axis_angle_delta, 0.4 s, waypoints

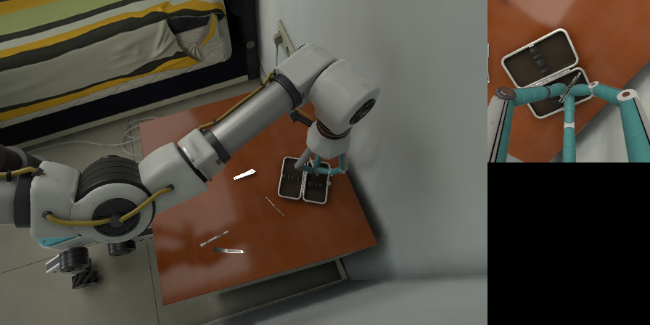R 742 -229 40, -1 0 -100, 100 9 -1, 4, tips 0 -10 199, 6 5 198, -6 4 198. Base. Camera 557 -441 702, 3 40 -92, 95 -30 -10

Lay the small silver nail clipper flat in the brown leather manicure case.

position: 0.6 -0.6 -1.1; rotation: -0.15 -0.09 0.98 3.0; gripper: 0.0; thumb: 0.0 0.7 -0.2; index: -0.5 -0.4 -0.2; middle: 0.5 -0.4 -0.2
